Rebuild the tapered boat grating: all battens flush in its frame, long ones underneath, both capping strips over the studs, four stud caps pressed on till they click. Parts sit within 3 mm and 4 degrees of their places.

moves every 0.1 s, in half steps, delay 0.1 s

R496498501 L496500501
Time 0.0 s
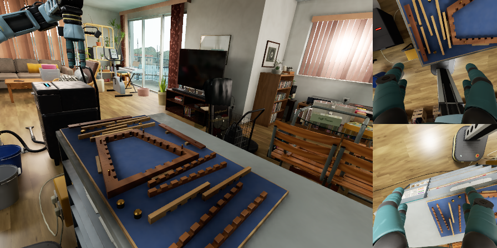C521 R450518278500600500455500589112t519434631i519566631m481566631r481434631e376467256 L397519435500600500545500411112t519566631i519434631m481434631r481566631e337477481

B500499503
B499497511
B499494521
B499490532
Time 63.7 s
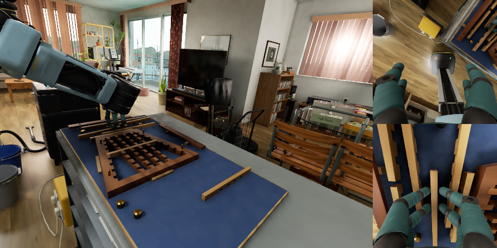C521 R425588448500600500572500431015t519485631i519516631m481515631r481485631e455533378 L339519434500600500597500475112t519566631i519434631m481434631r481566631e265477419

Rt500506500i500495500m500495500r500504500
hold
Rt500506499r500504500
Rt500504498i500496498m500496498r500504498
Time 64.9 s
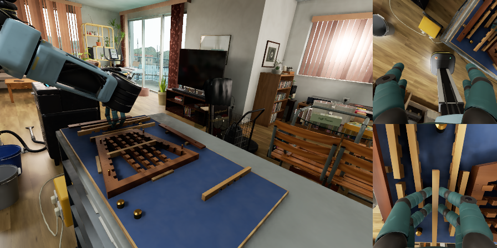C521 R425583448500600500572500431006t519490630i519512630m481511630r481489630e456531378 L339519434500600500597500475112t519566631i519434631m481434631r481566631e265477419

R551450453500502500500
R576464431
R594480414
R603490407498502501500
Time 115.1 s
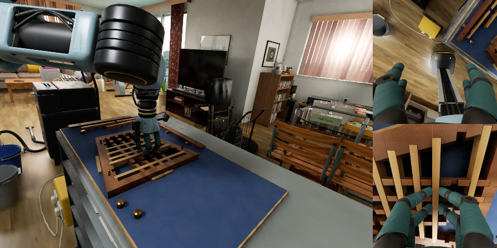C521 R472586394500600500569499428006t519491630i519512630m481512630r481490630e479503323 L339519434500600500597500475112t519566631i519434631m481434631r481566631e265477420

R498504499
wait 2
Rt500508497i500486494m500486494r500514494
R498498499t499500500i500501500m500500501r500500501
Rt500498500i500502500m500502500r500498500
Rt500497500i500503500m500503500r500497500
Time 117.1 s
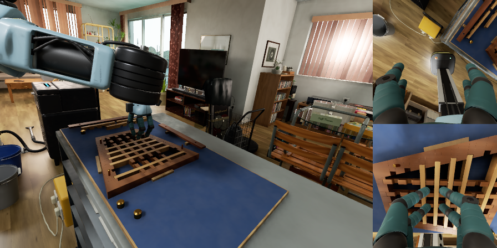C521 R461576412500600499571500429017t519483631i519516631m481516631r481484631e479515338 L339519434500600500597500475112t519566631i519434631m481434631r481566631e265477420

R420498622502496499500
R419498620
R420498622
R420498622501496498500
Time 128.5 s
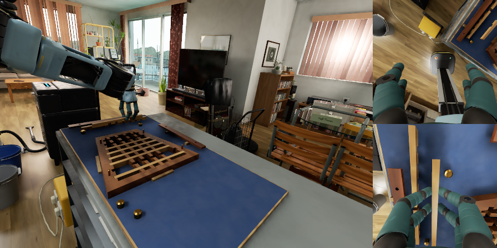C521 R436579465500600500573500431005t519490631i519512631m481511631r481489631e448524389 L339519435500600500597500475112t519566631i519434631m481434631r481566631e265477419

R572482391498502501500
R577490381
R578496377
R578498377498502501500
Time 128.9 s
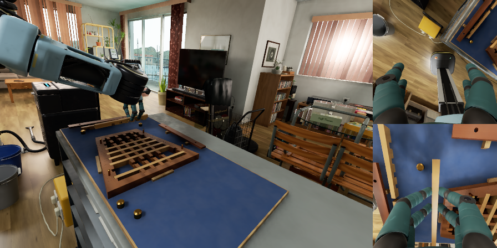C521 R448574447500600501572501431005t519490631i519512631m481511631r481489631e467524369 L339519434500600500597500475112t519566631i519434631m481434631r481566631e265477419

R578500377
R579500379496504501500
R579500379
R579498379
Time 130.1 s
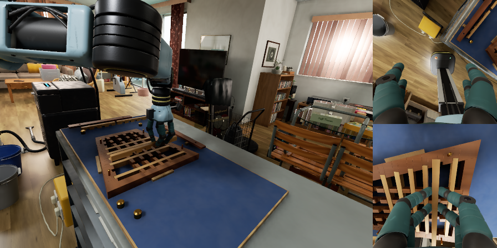C521 R484575395501600500570500429005t519490631i519512631m481511631r481489631e479499321 L339519434500600500597500475112t519566631i519434631m481434631r481566631e265477420

R501528496
R499524496
R497516497
R497508497
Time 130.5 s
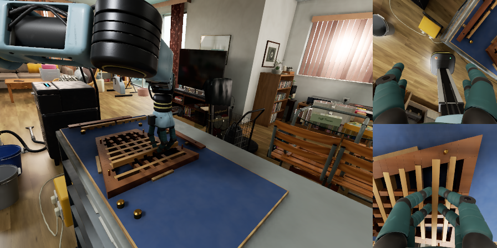C521 R485580393501600500570499428005t519490631i519512631m481511631r481489631e479500321 L339519434500600500597500475112t519566631i519434631m481434631r481566631e265477420

hold
hold
hold
hold
hold
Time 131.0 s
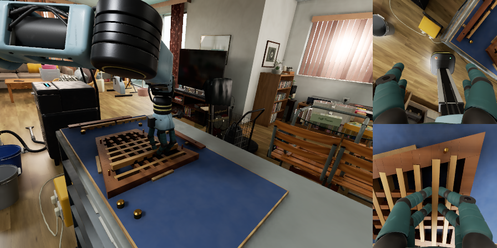C521 R485581393501600500570499428005t519490631i519512631m481511631r481489631e479500321 L339519434500600500597500475112t519566631i519434631m481434631r481566631e265477420

R496496499
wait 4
R498500499501500502500
R498502499
R498504499501498502500
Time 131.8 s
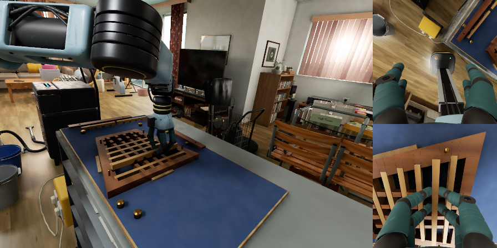C521 R484581393500600500570500428005t519490631i519512631m481511631r481489631e479500321 L339519434500600500597500475112t519566631i519434631m481434631r481566631e265477420

R498504499
R498504499
R498506499
R498508499
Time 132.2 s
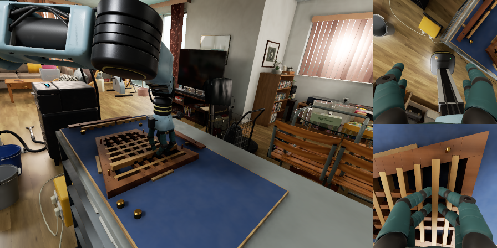C521 R484582393500600500570500429005t519490631i519512631m481511631r481489631e479500321 L339519434500600500597500475112t519566631i519434631m481434631r481566631e265477420

R498510499
R498510499
R498512499
R498512499
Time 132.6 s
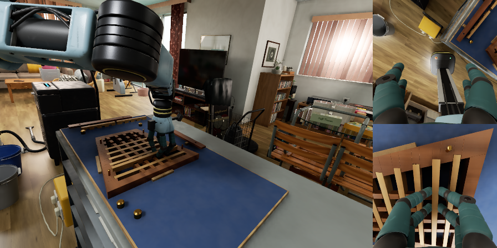C521 R484584393500600500570500429005t519490631i519512631m481511631r481489631e479501322 L339519434500600500597500475112t519566631i519434631m481434631r481566631e265477420

R498512499t500517492i500471483
R498510499
R498510499
hold
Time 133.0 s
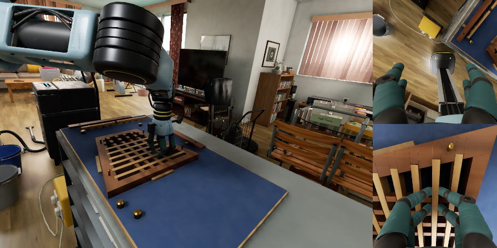C521 R484587393500600500570500429005t519490631i519512631m481511631r481489631e479502323 L339519434500600500597500475112t519566631i519434631m481434631r481566631e265477420

hold
R498500499
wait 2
Rt500509496i500485493m500485493r500514494
R498498499t500501500i500501500m500501500r500501500
Rt500498500i500502500m500502500r500498500
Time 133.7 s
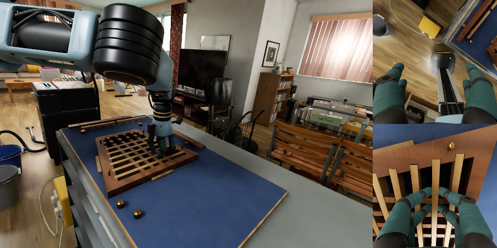C521 R484587393500600500570500429006t519490631i519512631m481511631r481488631e479502323 L339519434500600500597500475112t519566631i519434631m481434631r481566631e265477420

Rt500496500i500504500m500504500r500496500
hold
R498496499
R498488499t500498500
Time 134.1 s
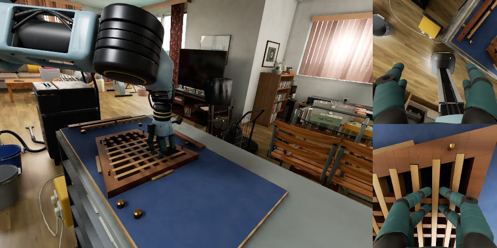C521 R484587393500600500570500429013t519486631i519516631m481515631r481485631e479502323 L339519434500600500597500475112t519566631i519434631m481434631r481566631e265477420

R498476499m500501500
R498464501
R493454504i500499500
R474450518502502501500
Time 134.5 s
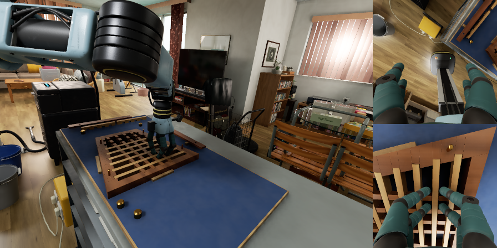C521 R484584393500600500570500429016t519484631i519517631m481516631r481484631e479501322 L339519434500600500597500475112t519566631i519434631m481434631r481566631e265477420

R451454534504502505500
R426466556506502507500
R408480571506500507500
R398490582508500508500
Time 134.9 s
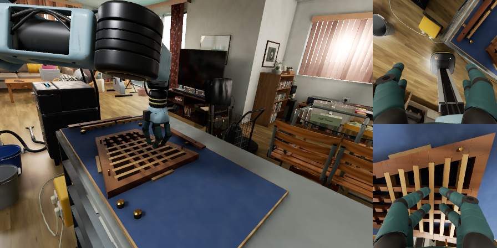C521 R476576400497600502570504428015t519484631i519516631m481516631r481484631e480504325 L339519434500600500597500475112t519566631i519434631m481434631r481566631e265477420

R392496584508502508500
R390498584510502508500
R390498584510502508500
R390498584510502508500
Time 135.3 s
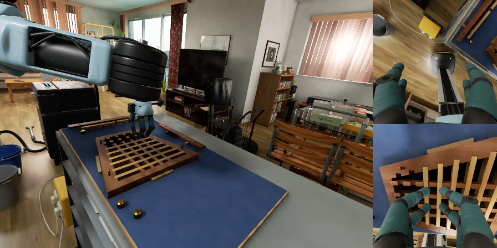C521 R458576414493600507569510428015t519484631i519516631m481516631r481484631e479516338 L339519434500600500597500475112t519566631i519434631m481434631r481566631e265477420

R390498584508500508500
R390498584508500508500
R392498584510502508500
R390498584510502508500
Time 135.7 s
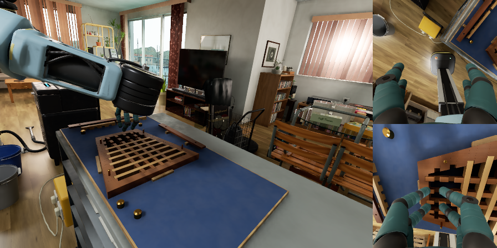C521 R440576429489599511568516428015t519484631i519516631m481516631r481484631e473525353 L339519434500600500597500475112t519566631i519434631m481434631r481566631e265477420

R390498582510502508500
R390498582510500508500
R394498581511500509500
R399498578510502508500
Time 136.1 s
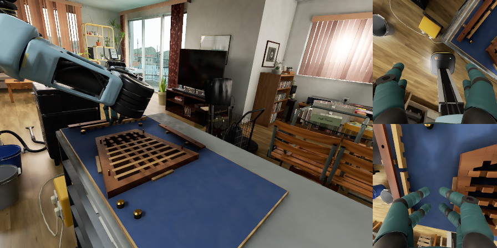C521 R424576441485598515567522429015t519484631i519516631m481516631r481484631e466530365 L339519434500600500597500475112t519566631i519434631m481434631r481566631e265477419

R410500571510502508500
R435502549
R460504530
R483504513
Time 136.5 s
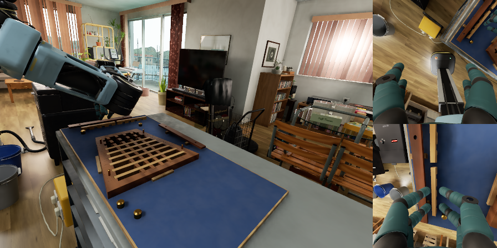C521 R407576454481596520565528429015t519484631i519516631m481516631r481484631e455533378 L339519435500600500597500475112t519566631i519434631m481434631r481566631e265477419

R495502504
hold
hold
hold
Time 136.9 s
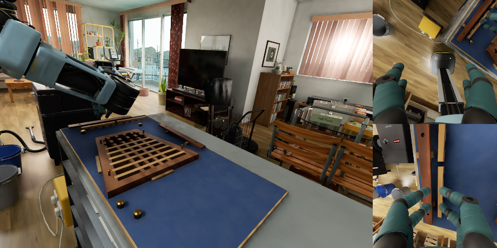C521 R406576456481596521565529430015t519484631i519516631m481516631r481484631e455533378 L339519434500600500597500475112t519566631i519434631m481434631r481566631e265477419

hold
hold
R501500498
hold
R501500498
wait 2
R501506496
R501516496
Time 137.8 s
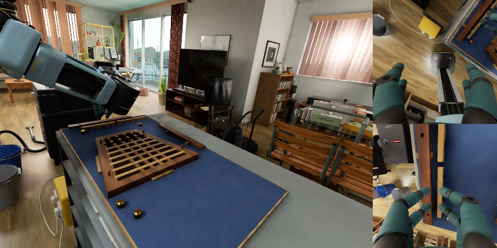C521 R406576456480596521565529430015t519484631i519516631m481516631r481484631e455533378 L339519434500600500597500475112t519566631i519434631m481434631r481566631e265477419

R501528496502500499500
R499538498
R499544498
R499546498
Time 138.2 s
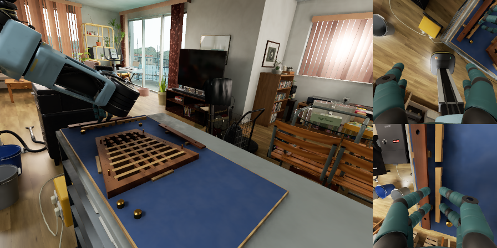C521 R406581455481596521565529430015t519484631i519516631m481516631r481484631e455534377 L339519434500600500597500475112t519566631i519434631m481434631r481566631e265477419

R501540498
R499530498
hold
hold
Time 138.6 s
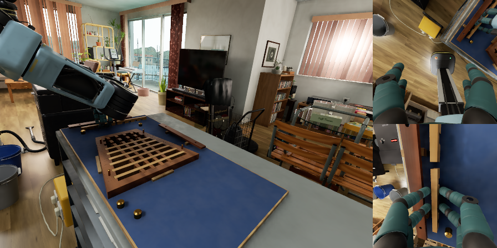C521 R406588455481596521565529430015t519484631i519516631m481516631r481484631e454537376 L339519434500600500597500475112t519566631i519434631m481434631r481566631e265477419

R499504498t500504500i500494500m500495500r500505500
hold
Rt500504500m500495500r500505500
Rt500501499i500498499m500499499r500502499
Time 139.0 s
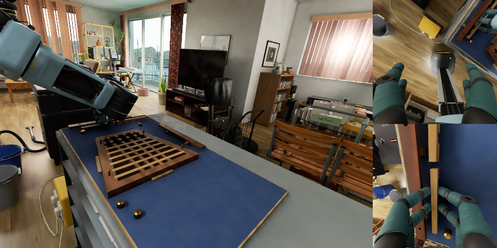C521 R406588455481596522565529430010t519487631i519513632m481513631r481487631e454537376 L339519434500600500597500475112t519566631i519434631m481434631r481566631e265477420

Rt500506498i500490496m500491496r500509496
Rt500511495i500482492m500484492r500517492
R499500498501500502500t500513494i500478489m500480490r500521490
R499492498
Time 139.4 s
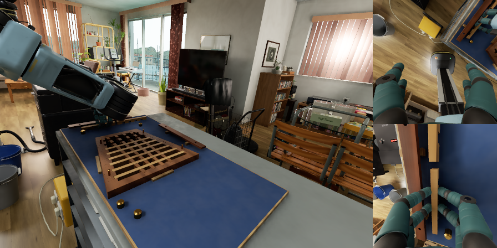C521 R406588455481596522565529430007t519488630i519512631m481512630r481488631e454537376 L339519434500600500597500475112t519566631i519434631m481434631r481566631e265477420

R499480498
R499464498
R503450495
R516442483497500497500
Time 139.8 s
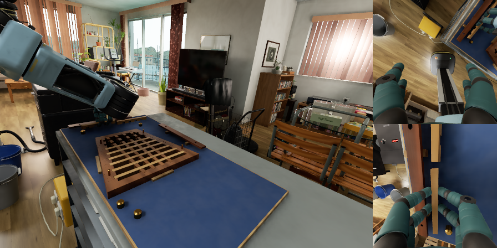C521 R406585455480596522565530430006t519489630i519512631m481512630r481489630e454536376 L339519435500600500597500475112t519566631i519434631m481434631r481566631e265477419

R537442467495500495500
R562452448490502492500
R584466429487502489500
R597482417484502488500
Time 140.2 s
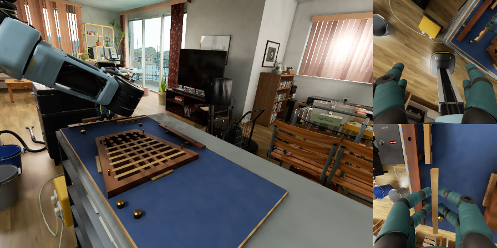C521 R413576450483597519565525429006t519489630i519512631m481512630r481489630e459532374 L339519435500600500597500475112t519566631i519434631m481434631r481566631e265477419

R604492411484502486500
R604498411482502486500
R602498412482502486500
R592500421484500488500
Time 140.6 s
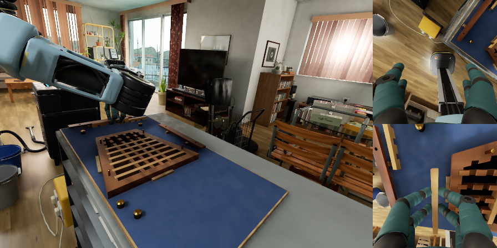C521 R433575434492599510566513426006t519489630i519512631m481512630r481489630e470527360 L339519434500600500597500475112t519566631i519434631m481434631r481566631e265477419

R577502433487500489500
R552510455
R528518474495500495500
R511526489
